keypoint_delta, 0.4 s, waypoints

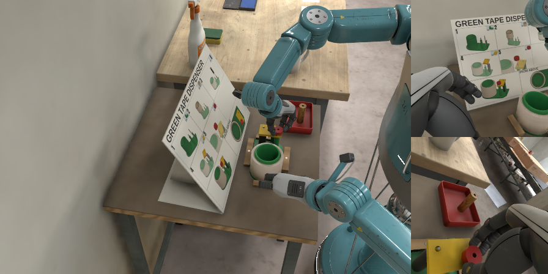R 193 885 871, 0 100 0, 83 0 56, 21, tips 15 28 124, 24 64 125, 6 63 125. L 176 812 614, 12 79 60, 98 0 -20, 84, tips 15 3 124, 21 -96 125, 4 -96 125. Base. Camera 989, -2 72 69, 100 3 0

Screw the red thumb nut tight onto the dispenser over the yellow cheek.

R501500501506500520490500479t501519495i499490497m500492497 L500500500505499499496499501t500501500i500500500m500500500 B500500500
